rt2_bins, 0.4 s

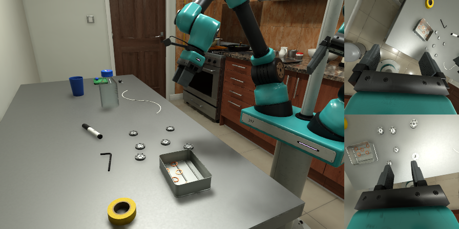R 609 -133 208, 49 -5 -87, -22 -97 -6, 43. L 524 303 303, 57 -9 -82, 22 -94 26, 94. Camera 1044 505 407, -49 -78 -39, -85 53 1

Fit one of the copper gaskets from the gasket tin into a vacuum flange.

0 166 182 103 124 146 131 179 128 128 128 128 128 128 0
